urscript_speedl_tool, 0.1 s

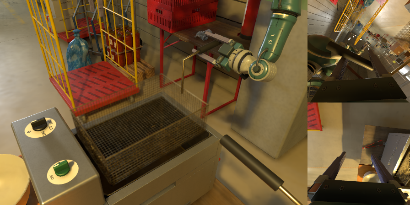R -250 316 1091, 0 100 0, 58 0 -81, 80. L 158 330 769, -58 0 81, -60 67 -43, 60. Camera 766, -1 60 80, 100 1 0

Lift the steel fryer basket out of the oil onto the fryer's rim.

speedl(in_tool([-0.002, -0.003, -0.001, 0.00, 0.00, 0.00]), a=5) # right
rq_move(0) # right
speedl(in_tool([-0.002, -0.004, 0.000, 0.00, 0.00, 0.00]), a=5) # left
rq_move(84) # left
